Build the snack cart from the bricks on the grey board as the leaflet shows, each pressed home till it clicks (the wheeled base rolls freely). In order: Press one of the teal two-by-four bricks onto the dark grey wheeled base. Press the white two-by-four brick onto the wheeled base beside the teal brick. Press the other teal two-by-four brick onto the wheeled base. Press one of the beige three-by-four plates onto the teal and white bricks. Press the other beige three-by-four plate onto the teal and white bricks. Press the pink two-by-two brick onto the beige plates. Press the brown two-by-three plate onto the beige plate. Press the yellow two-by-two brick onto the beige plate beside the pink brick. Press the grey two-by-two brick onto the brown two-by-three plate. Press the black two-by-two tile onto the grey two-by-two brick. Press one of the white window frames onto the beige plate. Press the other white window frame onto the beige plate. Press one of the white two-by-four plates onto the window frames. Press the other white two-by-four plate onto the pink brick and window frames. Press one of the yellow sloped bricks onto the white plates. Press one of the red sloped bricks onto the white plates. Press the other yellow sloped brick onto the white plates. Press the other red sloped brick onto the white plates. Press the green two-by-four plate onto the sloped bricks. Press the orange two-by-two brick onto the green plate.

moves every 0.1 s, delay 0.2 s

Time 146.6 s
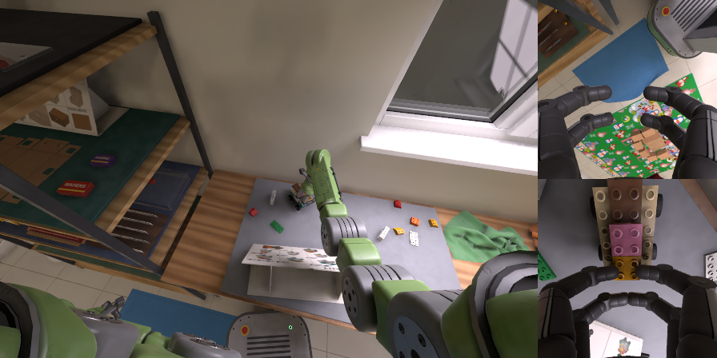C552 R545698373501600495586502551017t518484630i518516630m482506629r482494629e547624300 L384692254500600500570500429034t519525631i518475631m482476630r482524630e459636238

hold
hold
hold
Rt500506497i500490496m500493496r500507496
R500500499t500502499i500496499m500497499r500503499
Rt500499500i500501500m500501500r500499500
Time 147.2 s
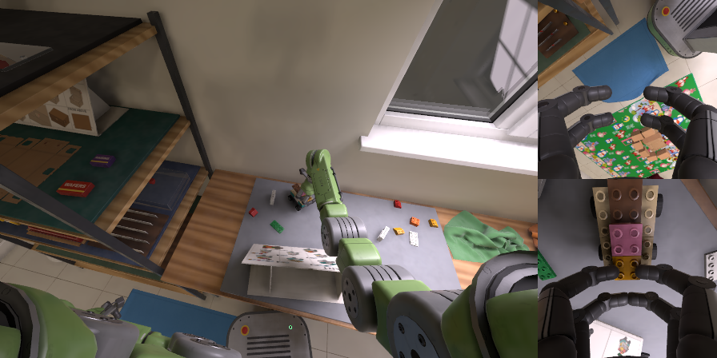C552 R545698373501600494586502551016t518484631i518516630m482506629r482494629e547624300 L384692254500600500570500429034t519525631i518475631m482476630r482524630e459636238

hold
Rt500498500i500502500m500502500r500498500
Rt500497500i500503500m500502499r500498499
Rt500494500i500506501m500506500r500494500
Rt500488501i500513501m500515501r500484501
Rt500487501i500515500m500515501r500484501
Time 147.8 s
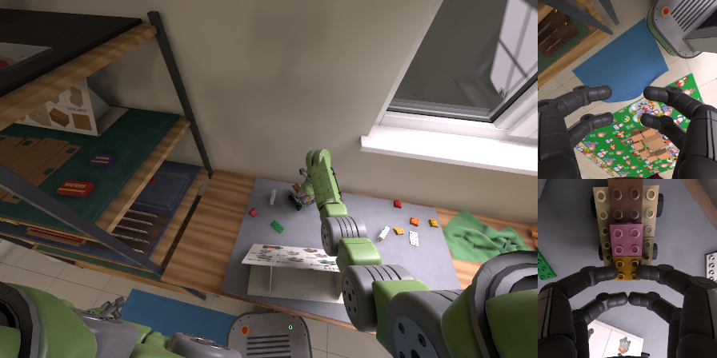C552 R545698373501600494586502551019t518483630i518517630m482508630r482492630e547624300 L384692254500600500570500429034t519525631i518475631m482476630r482524630e460636238

Rt500495501i500515501
Rt500502499i500503500
Rt500505499i500496500
Ri500492500
Rm500501500
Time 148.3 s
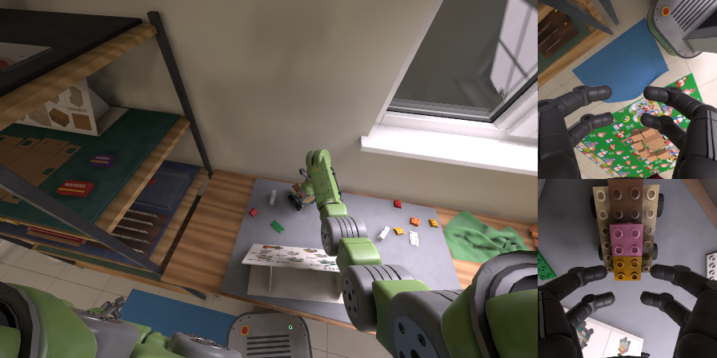C552 R545698373501600494586502551046t518472631i518533631m482524630r482476630e547624300 L384692254500600500570500429034t519525631i518475631m482476630r482524630e459636238

hold
R500499499
R500498499
R500495500
R500491500
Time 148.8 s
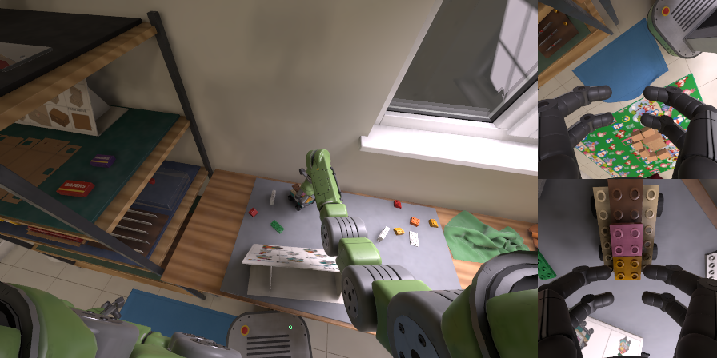C552 R545698373501600494586502551035t518475630i518526631m482525630r482475630e547624300 L384692254500600500570500429034t519525631i518475631m482476630r482524630e460636238

R500488499501500500500
R502487498
R513487496
R526489493
R542489489499503500500
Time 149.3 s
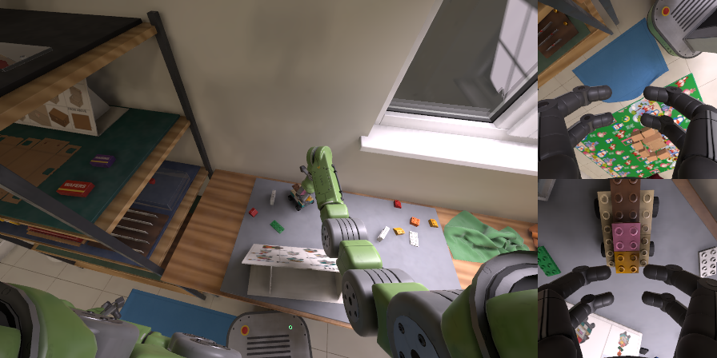C552 R546693373501600495586501551035t518475630i518525631m482525630r482475630e547624299 L384692254500600500570500429034t519525631i518475631m482476630r482524630e460636238

R555487485499506500500
R561488480498511499500
R561490476497515498500
R561492474497518498500
R560495472497521499500
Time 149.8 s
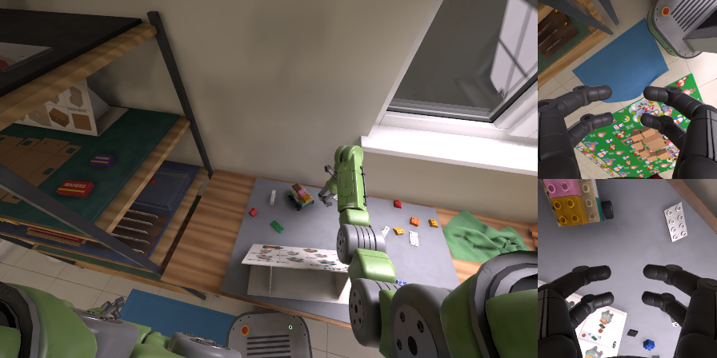C552 R571687366501600494591502541034t518475630i518525631m482525630r482475630e556625294 L384692254500600500570500429034t519525631i518475631m482476630r482524630e459636238

R559498469496522499500
R559499468496523499500
R558499467496524499500
R556499464495525499500
R553499460495526499500
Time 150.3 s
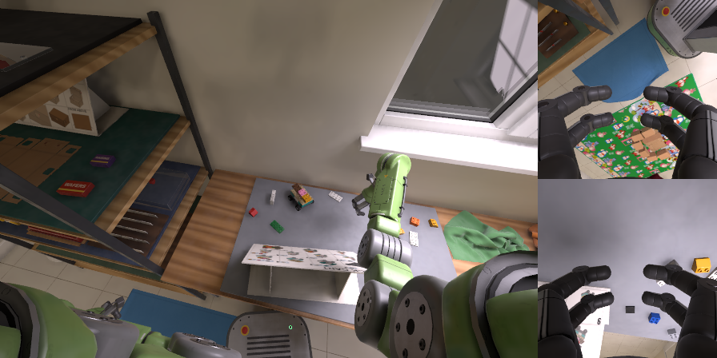C552 R602685351498599488600502502034t518475630i518525631m482525630r482475630e568624289 L384692254500600500570500429034t519525631i518475631m482476630r482524630e459636238

R549500455496526500500
R544499450496525501500
R538499446496525501500
R533499443496525501500
R530500440496524501500
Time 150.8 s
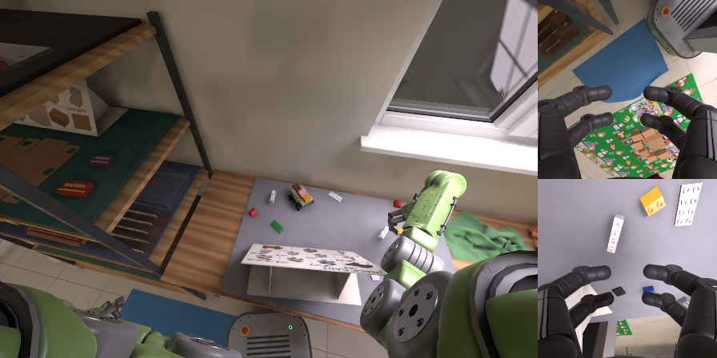C552 R628685328490598483590501457034t518475630i518525631m482525630r482475630e581623283 L384692254500600500570500429034t519525631i518475631m482476630r482524630e459636238

R527501439497523502500e513497475 Le500501500
R524504438497522502500e512494475 Le500502500
R520510438497520502500
R514517438497518502500
R506526440498514501500
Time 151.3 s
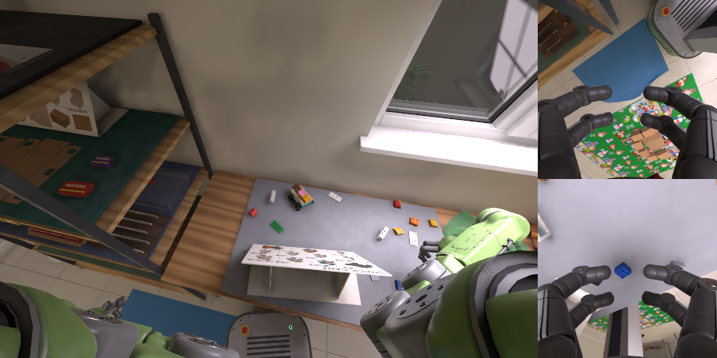C552 R643687297479597484563501423034t518475630i518525631m482525630r482475630e589623270 L384693254500600500570500429034t519525631i518475631m482476630r482524630e459637238

R500531444498510500500
R496532453499505500500
R494528464
R494520475
R496512485
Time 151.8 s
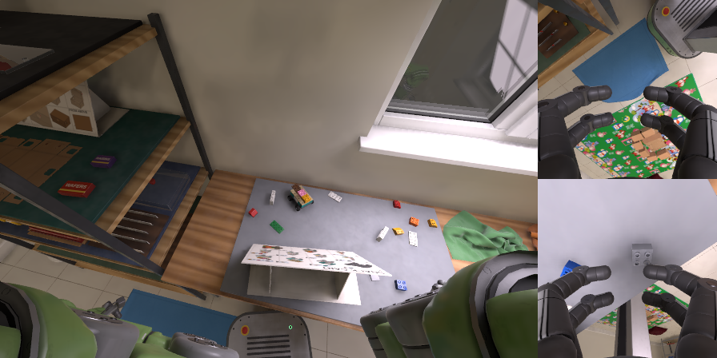C552 R645702269474596487547501412034t518475630i518525631m482525630r482475630e589628258 L384693254500600501570500429034t519525631i518475631m482476630r482524630e459637238

R498505493
hold
R499500499
hold
R499499500
hold
R499502500500501500500
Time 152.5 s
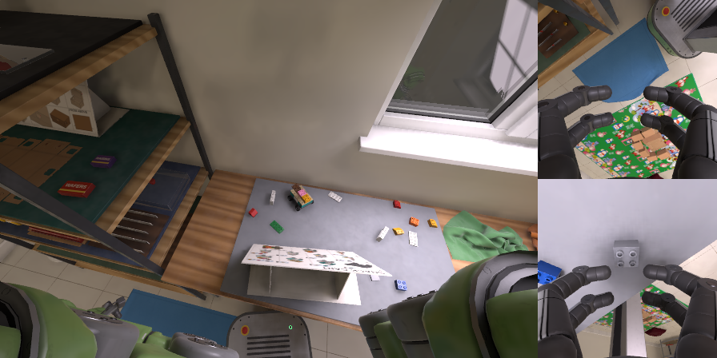C552 R644707263474596486548500412034t518475630i518525631m482525630r482475630e587631255 L384693254500600500570500429034t519525631i518475631m482476630r482524630e459637238

R499508500
R499511499500501500500
R499511499
R499508500
R499506500
hold
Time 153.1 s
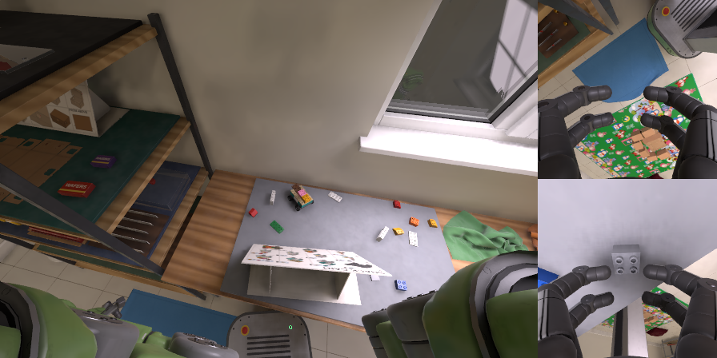C552 R644711263474596486546500411034t518475630i518525631m482525630r482475630e587632255 L384693254500600500570500429034t519525631i518475631m482476630r482524630e459637238

hold
hold
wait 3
R498499500
hold
hold
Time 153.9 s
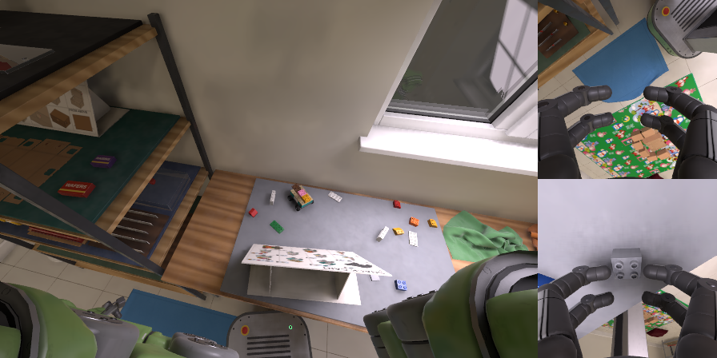C552 R644713263474596487546500411034t518475630i518525631m482525630r482475630e588632255 L384693254500600500570500429034t519525631i518475631m482476630r482524630e459637238

hold
R500501499
hold
R500500499
hold
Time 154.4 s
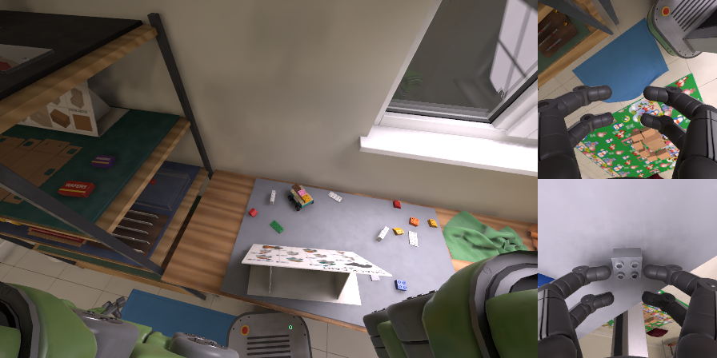C552 R644713263474596486546500411034t518475630i518525631m482525630r482475630e587632255 L384693254500600500570500429034t519525631i518475631m482476630r482524630e459637238

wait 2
Rt500504500i500494500m500495500r500505500
Rt500510500i500489500m500489500r500511500
Rt500510500i500489500m500489500r500511500
Rt500498500i500501500m500495500r500505500
Rt500498499i500497498
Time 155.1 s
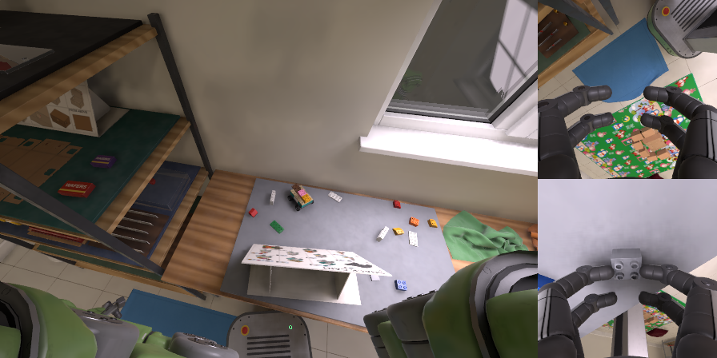C552 R644713263474596487546500411026t518479631i518521631m482519631r482481631e588632255 L384693254500600500570500429034t519525631i518475631m482476630r482524630e459637238

Rt500501497i500493496m500498498r500502498
Ri500492497m500496498r500504498
Rt500505499i500492498m500495498r500505498
hold
hold
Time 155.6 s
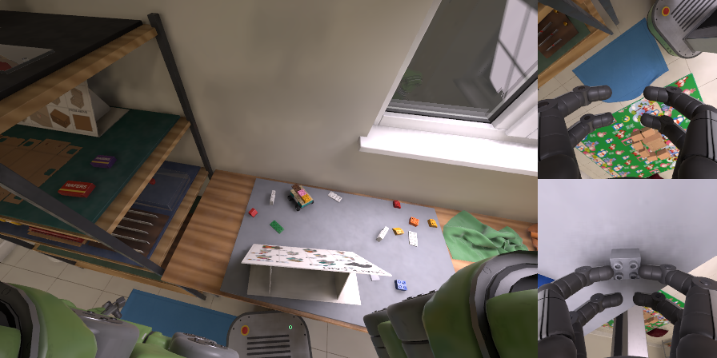C552 R644713263474596487546500411026t518478630i518520630m482513629r482487629e587632255 L384693254500600501570500429034t519525631i518475631m482476630r482524630e459637238

hold
Ri500492497
hold
R499499500
R499496500
R499491500
R499488499
R499487499t500505497i500491496m500498499r500502499
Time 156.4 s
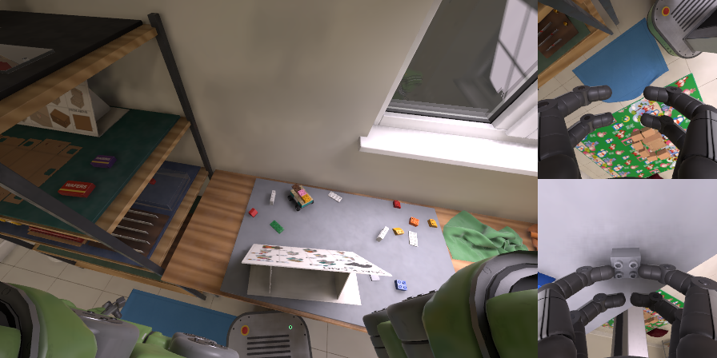C552 R644712263474596487546500411025t518479631i518519631m482511628r482490628e587632255 L384693254500600501570500429034t519525631i518475631m482476630r482524630e459637238

R500489499t500504497i500493497m500501500r500499500
Rm500501500
Rt500504498r500499501
hold
hold
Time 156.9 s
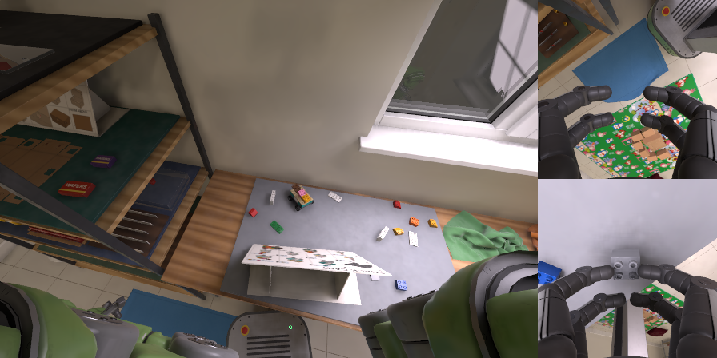C552 R644707263474596487546500411025t518478631i518519631m482511628r482490628e586631255 L384693254500600500570500429034t519525631i518475631m482476630r482524630e459637238

R495494503501503499500
R489488507502506496500
R479480513503513490500
R471473517505520485500m500499500r500501499
R468470519505522485500t500505498i500492497m500498500r500502499
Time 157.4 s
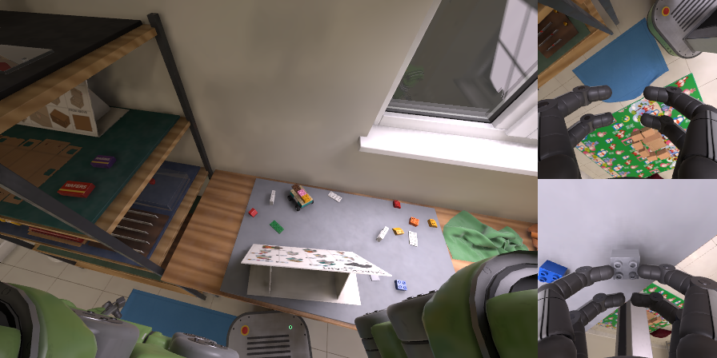C552 R642705264476596489543500410025t518478631i518519631m482511628r482489629e582632254 L384693254500600500570500429034t519525631i518475631m482476630r482524630e459637238

R472472518503520487500t500506497i500491496m500497499r500503498
R481480513502514491500i500490495m500497498r500503498
R489489508501508495500t500508496i500489495m500497498r500503498
R495496503i500488494m500497498r500503498
R499499501t500506497i500491496m500500501r500499501
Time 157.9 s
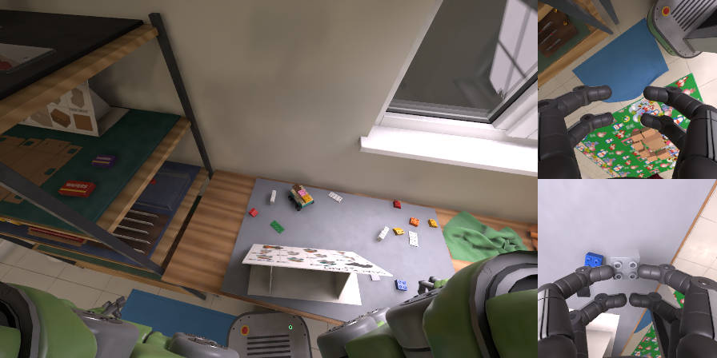C552 R630692273499600500511500401025t518478631i518519631m482509627r482492627e559637249 L385693254500600500570500429034t519525631i518475631m482476630r482524630e460637238

Rt500504498i500494497m500504502r500496502
hold
Rm500503501
B501494500
B504484500
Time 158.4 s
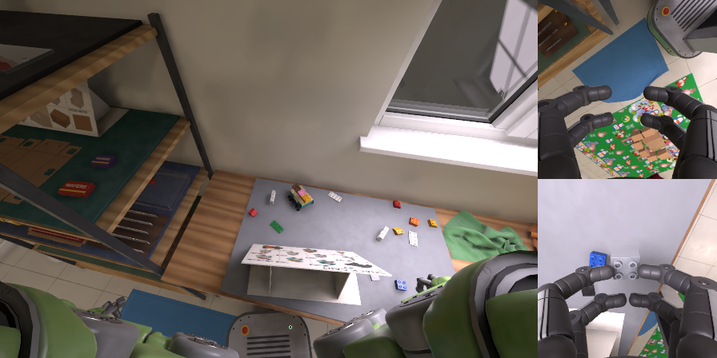C552 R628691274500600500508500400025t518478631i518519631m482510628r482490628e556637249 L384693254500600500570500429034t519525631i518475631m482476630r482524630e459637238

B508472500
B510461501
B512452501
B514446501
B515442500
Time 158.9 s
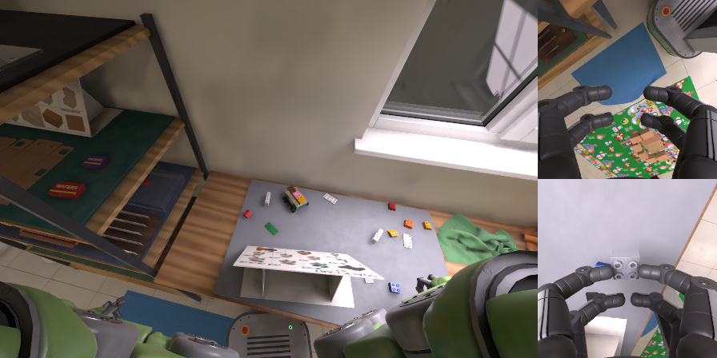C552 R630690274500600500508500400025t518478631i518519631m482511628r482489628e560637250 L386693255501600501570500428034t519525631i518475631m482476630r482524630e462637239

B515442500
B515444501
B514448501
B512454501
B509463500
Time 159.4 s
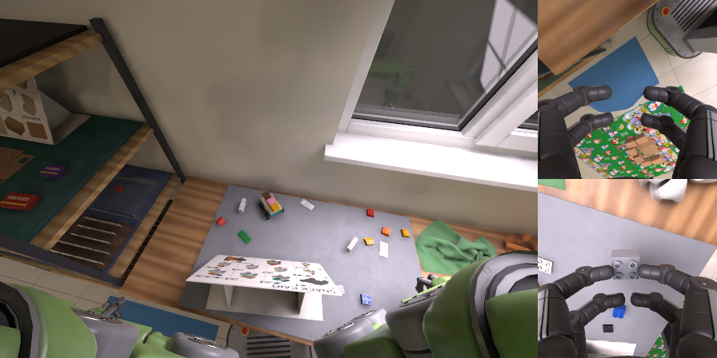C552 R628691274499600500508500400025t518478631i518519631m482511628r482489628e555637249 L384693254500600500570500429034t519525631i518475631m482476630r482524630e458637238

B507473500
R496497498501500499500 B504485500
R496497498
hold
hold
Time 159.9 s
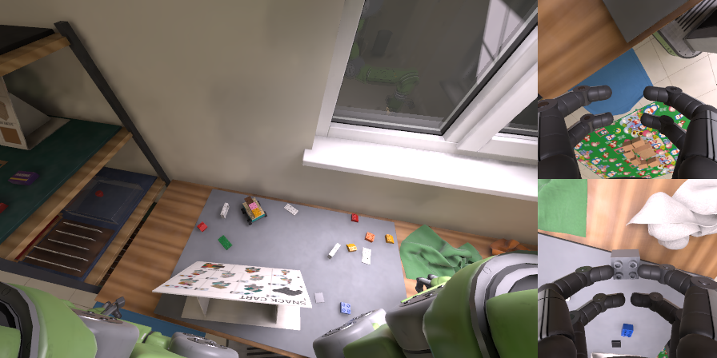C552 R627691274499600500508500400025t518478631i518519631m482511628r482489628e553637248 L383692254499600500570501429034t519525631i518475631m482476630r482524630e456637238

hold
hold
hold
hold
hold
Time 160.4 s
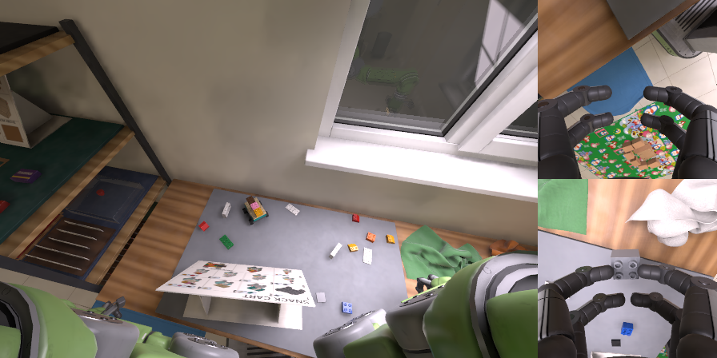C552 R629690274500600500508500400025t518478631i518519631m482511628r482489628e557637249 L385693254500600501570500428034t519525631i518475631m482476630r482524630e460637239

hold
hold
R493499504
R485498511
R472497521
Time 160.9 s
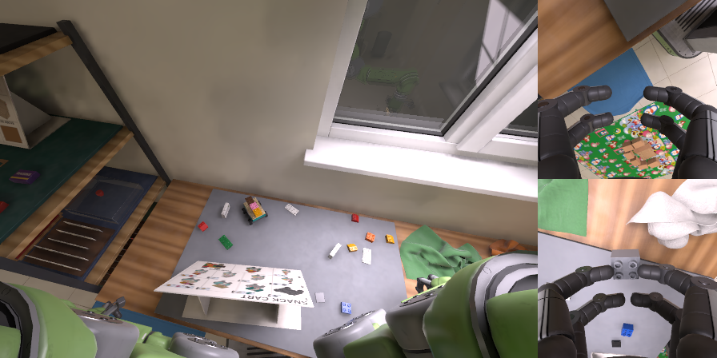C552 R628691274500600500508500400025t518478631i518519631m482511628r482489628e556637249 L384693254500600500570500429034t519525631i518475631m482476630r482524630e459637238

R460496530
R450495536t500505498i500493497m500499500r500501500
R446495538i500492497m500498500r500502500
R445495540t500506497i500491496m500497499r500503499
R445495540t500507496i500490495r500503498
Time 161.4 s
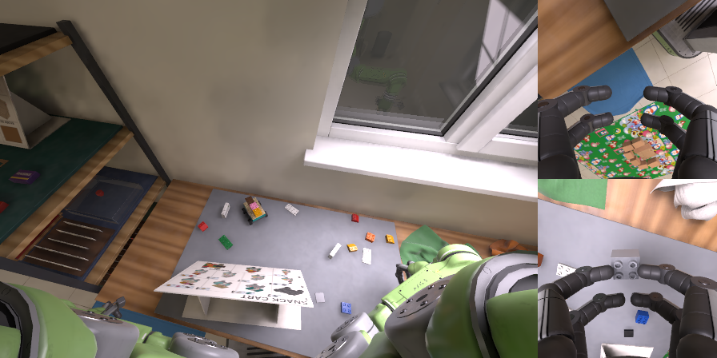C552 R612689286501600500508500400025t518478631i518519631m482511628r482489628e547637245 L384693254500600500570500429034t519525631i518475631m482476630r482524630e459637238

R446495540i500489495m500497498r500503498
R446495541t500508496i500488494m500497498r500503498
R445495541501503502500
R445495541501507503500
R445494541501512503500
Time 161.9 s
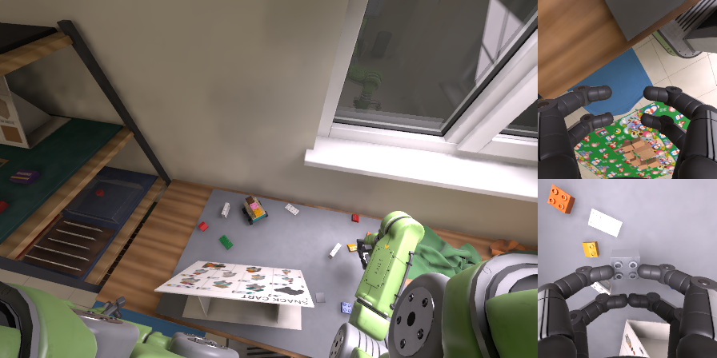C552 R583686307501600500508500400025t518478631i518519631m482507627r482493626e546638241 L384693254500600500570500429034t519525631i518475631m482476630r482524630e459637238

R445494541501516504500
R445495541501519505500
R446494541501521505500
R446494541501522505500
R446494541502523505500
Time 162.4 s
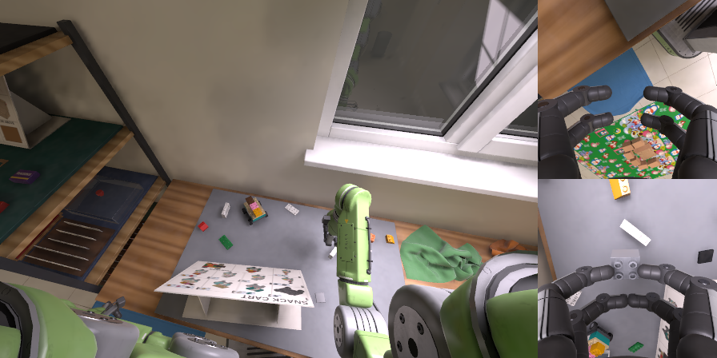C552 R551684330497600501482500402025t518478631i518519631m482507626r482493626e549639257 L384693254500600500570500429034t519525631i518475631m482476630r482524630e459637238

R446495540503523505500
R445496539503524505500
R444499538503524505500
R443501538503523505500
R443502537504522504500
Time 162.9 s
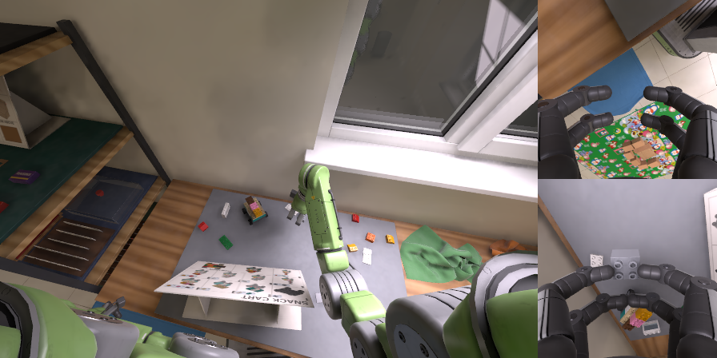C552 R525682349491599505447500415025t518478631i518519631m482507626r482493626e544639272 L384693254500600500570500429034t519525631i518475631m482476630r482524630e459637238

R443503536504521503500
R443505535504519503500
R444507533504516503500
R451511527503511503500
R460514520502506502500
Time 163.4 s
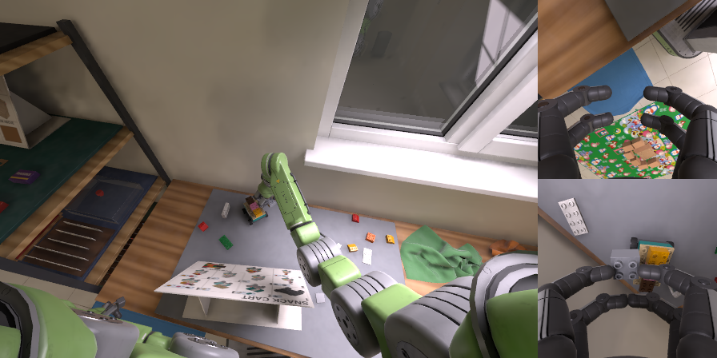C552 R495684368490599514419500441025t518478631i518519631m482507626r482493626e531632289 L384693254500600500570500429034t519525631i518475631m482476630r482524630e460637238

R474513512
R485508505
R495504501
Rt500507496i500489495m500500501r500500501
Rt500505497i500493497m500503502r500497502
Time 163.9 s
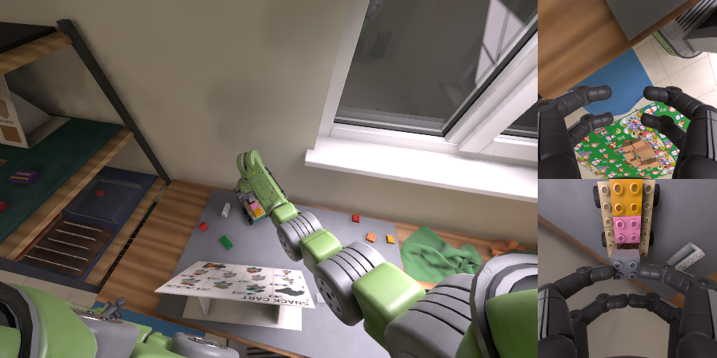C552 R476691377490598516414500450025t518478631i518519631m482507626r482493626e520621299 L385693254500600500570500429034t519525631i518475631m482476630r482524630e460637238

Rt500504498i500494498m500504502r500496503
hold
Rr500498501
Ri500494497
R503499499
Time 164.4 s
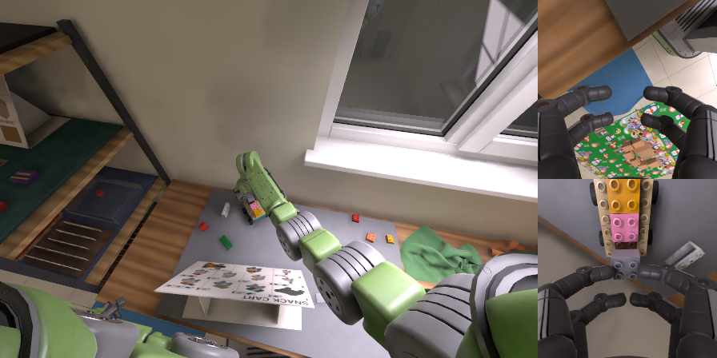C552 R476691378490598517414500450025t518478631i518519632m482510628r482490629e519621299 L385693254500600500570500429034t519525631i518475631m482476630r482524630e460637238

hold
hold
hold
R501500499
R500501498
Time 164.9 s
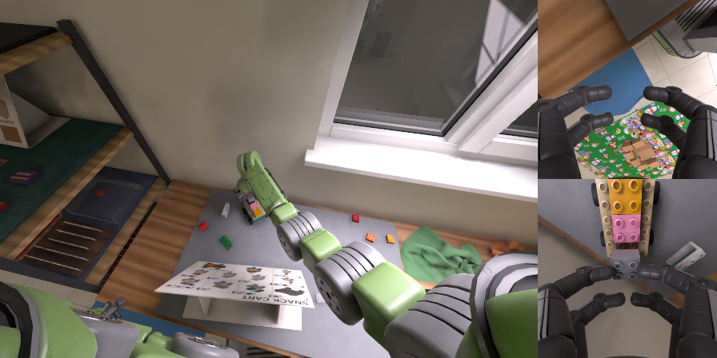C552 R476691378490598517414500450025t518478631i518519632m482511628r482489629e520622299 L385693254500600500570500429034t519525631i518475631m482476630r482524630e460637238

R500501497500500501500
R501501497
R502503499
R501504499
R501505499
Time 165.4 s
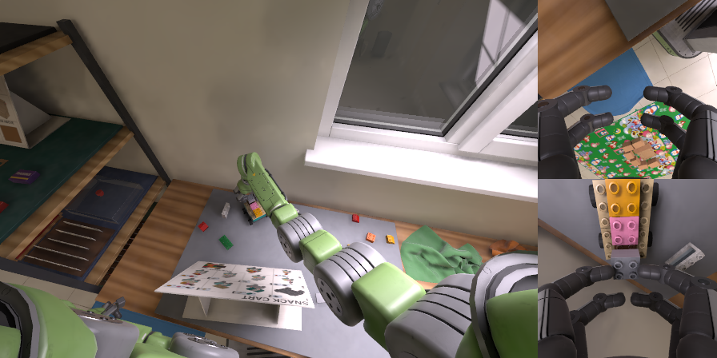C552 R476692377489598517414499450025t518478631i518519632m482511628r482489629e520622299 L385693254500600500570500429034t519525631i518475631m482476630r482524630e460637238

R501506499
R501504499
hold
hold
hold
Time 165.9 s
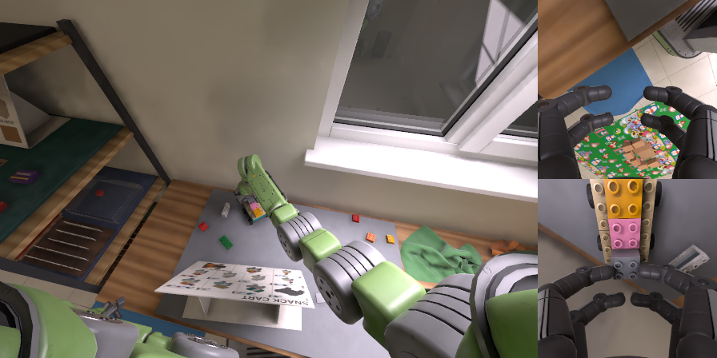C552 R476695377489598517414499450025t518478631i518519632m482511628r482489629e520622299 L385693254500600500570500429034t519525631i518475631m482476630r482524630e460637238

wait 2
R502500498499501500500
R502501497
hold
R501501498
R501501499
R501502499
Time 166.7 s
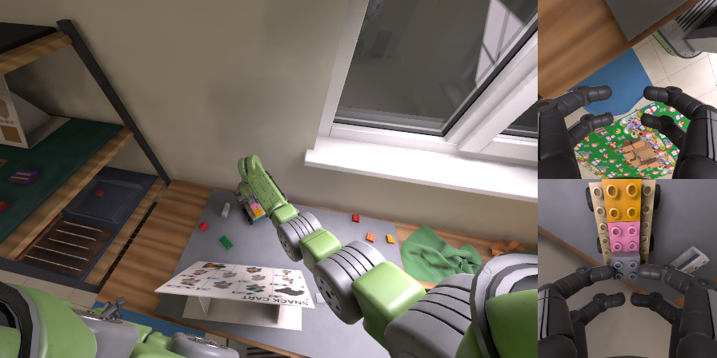C552 R476695376489598516413498450025t518478631i518519632m482511628r482489629e520622299 L385693254500600500570500429034t519525631i518475631m482476630r482524630e460637238

R501502499
R502504498502500501500
R502507497503500502500t500505498i500492497m500499500r500501499
R502510496i500491496m500498499r500502498
R502510497t500506498i500490496m500497498r500503498
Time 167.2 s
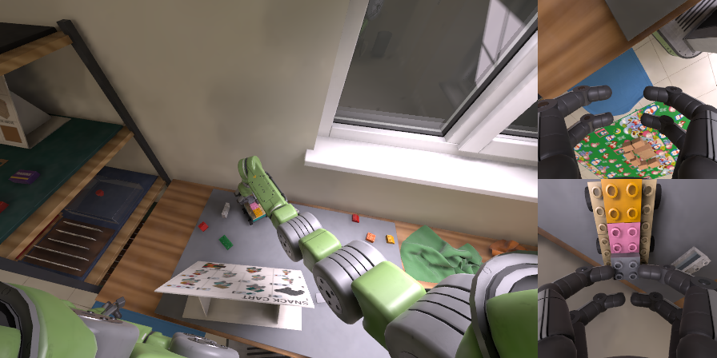C552 R476696377489598517413499450025t518478631i518519631m482511628r482489629e520623299 L385693254500600500570500429034t519525631i518475631m482476630r482524630e460637238

R502510497i500489496m500496498r500503498
Rt500507497i500488495r500503498
R502507497i500487495m500497499r500503499
R502504498t500508498
R501501499499500500500t500508498
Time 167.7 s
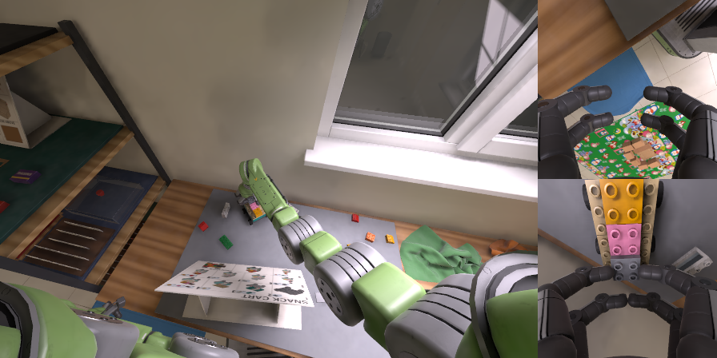C552 R476697377487597519413499450026t518478630i518520630m482507627r482493626e520623299 L384693254500600501570500429034t519525631i518475631m482476630r482524630e460637239

R501498499498500499500
hold
hold
Rt500505498i500491496m500502501r500498501
Rm500503501
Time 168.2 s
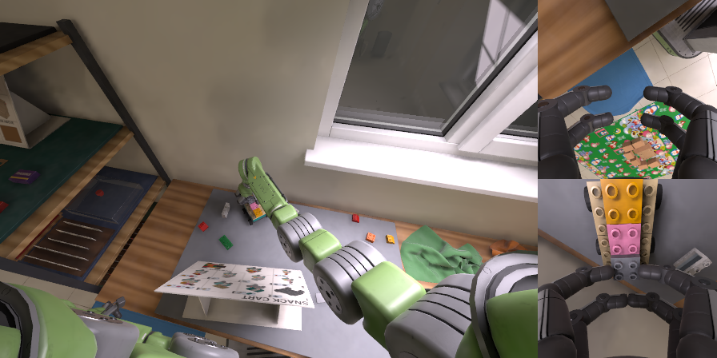C552 R476697376489598517413498450025t518478631i518519631m482507627r482493627e520622299 L385693254500600500570500428034t519525631i518475631m482476630r482524630e460637238

R501499499t500504499i500494498m500504502r500496502
Rt500504498
hold
hold
hold
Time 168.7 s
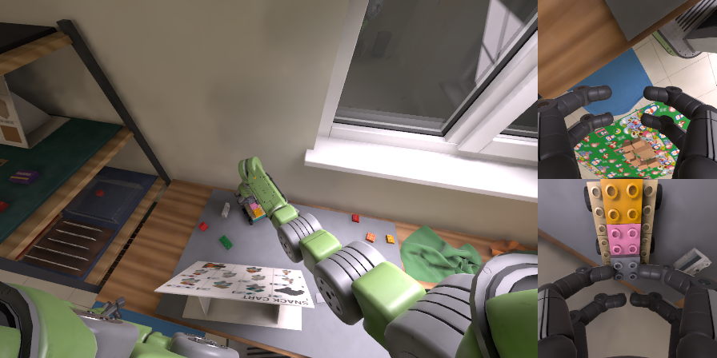C552 R476697376489598517413499450025t518478631i518519631m482510628r482490628e520622299 L385693254500600500570500429034t519525631i518475631m482476630r482524630e460637238

hold
R501500499t500502499i500496498
Rt500501500i500499500
Rt500499500i500501500m500501500r500499500
R501498499t500498500i500502500m500502500r500498500
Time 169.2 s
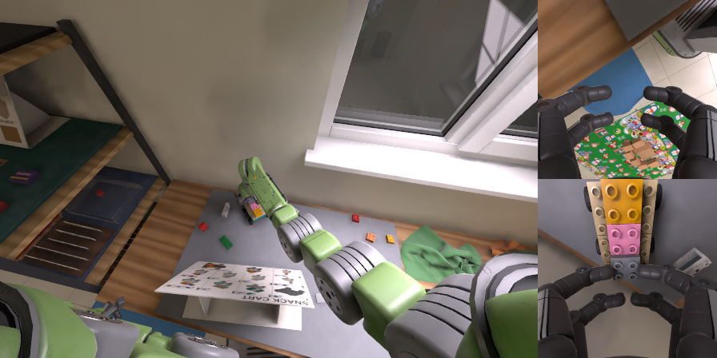C552 R476697376489598517413498450025t518478631i518519631m482511629r482489629e520622299 L385693254500600500570500429034t519525631i518475631m482476630r482524630e460637238

R501495499t500497500i500503500m500503500r500497500
R501490500t500496500i500505500m500507501r500493501
R501487500t500496499i500506499m500512501r500488501
R502485498t500499499i500503499r500489501
R511485490t500501500m500507501r500493501
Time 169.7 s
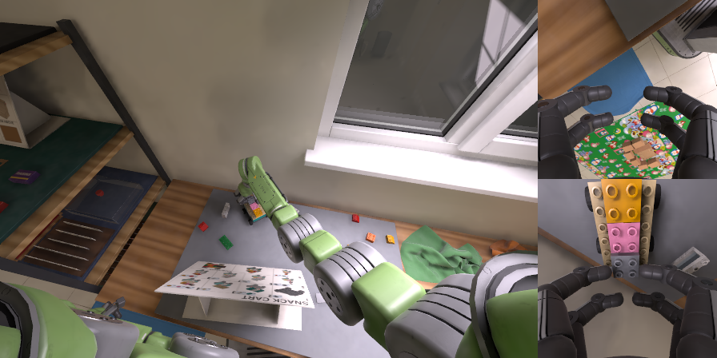C552 R476695376489598517413498450031t518475631i518522631m482514629r482486629e520623298 L385693254500600500570500429034t519525631i518475631m482476630r482524630e460637238

R522483480500498500500
R535480469500490500500r500498501
R545477462501480501500
R551479458501469501500
R553483457502462502500
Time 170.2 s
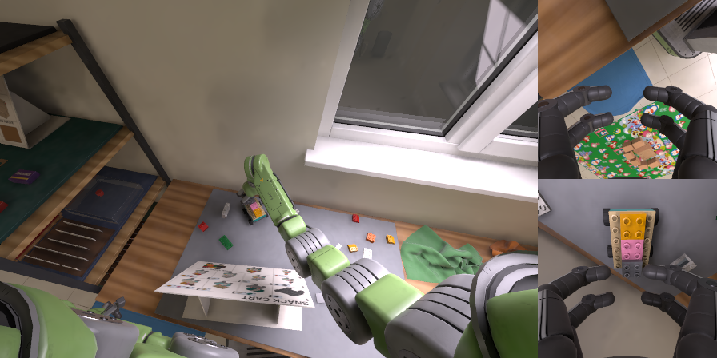C552 R485686369488598517416499445035t518475631i518525630m482524630r482476630e527631289 L385693254500600500570500429034t519525631i518475631m482476630r482524630e460637238

R551489458501458502500
R547494459501456502500
R544497460500455503500
R542499461500455503500
R539502460500455503500
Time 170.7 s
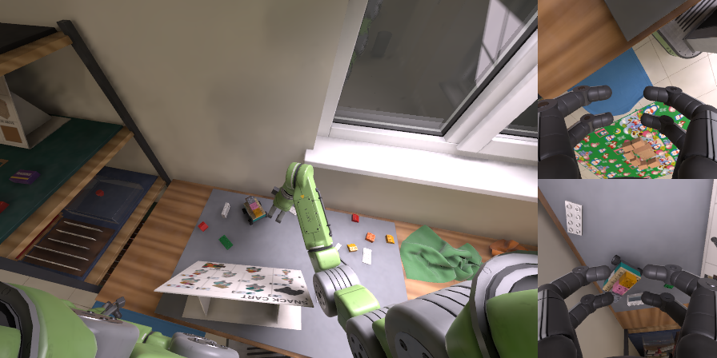C552 R510678348475597508468499405034t518475631i518525630m482524630r482475631e543639271 L384693254500600500570500429034t519525631i518475631m482476630r482524630e459637238

R536505458499455503500
R532507455498455503500
R528510453498455503500
R525514451497455503500
R523517449497455502500
